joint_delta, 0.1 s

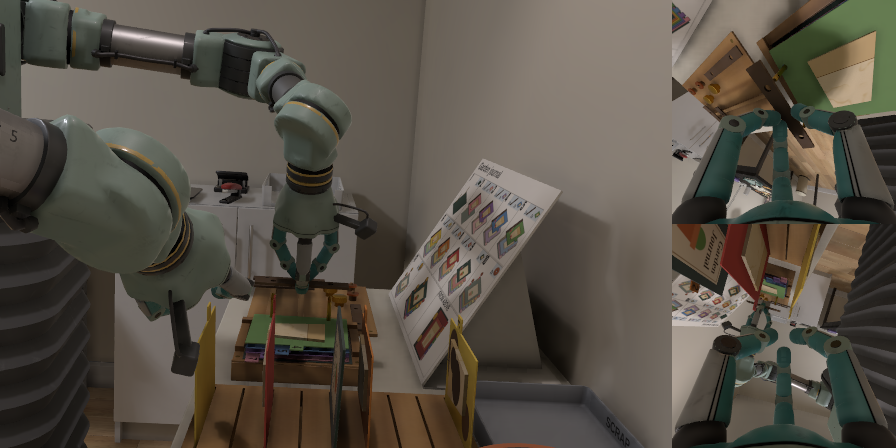R joints 85 81 -113 121 -42 36 4, 373 -218 978, 18 86 -47, -94 30 18, 17, tips 0 -17 146, 14 8 146, -14 8 147. L joints 87 11 -103 89 -139 120 -56, 493 82 908, 2 37 -93, -8 -93 -37, 11, tips 0 18 146, 7 -9 144, -6 -9 144. Torso joints 401. Base. Camera 414 -905 1168, 12 98 -18, 99 -11 6

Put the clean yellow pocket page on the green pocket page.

R539503503480397591465501i499499500m500499500 L494494499492498495503489t500490496i496508496m504508496 B500500500
